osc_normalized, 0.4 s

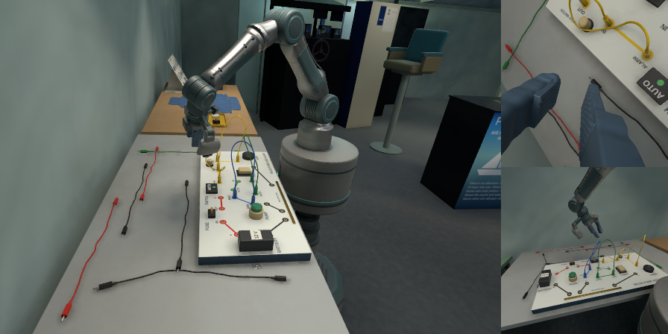R 445 368 206, 24 -49 -84, -63 58 -52, 27. Base. Camera 56 1347 629, 17 -88 -44, -97 -22 7

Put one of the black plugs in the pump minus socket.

[0.130, -0.130, -0.129, -0.392, 0.310, 0.519, 0.40, 0.000, 0.000, 0.000]
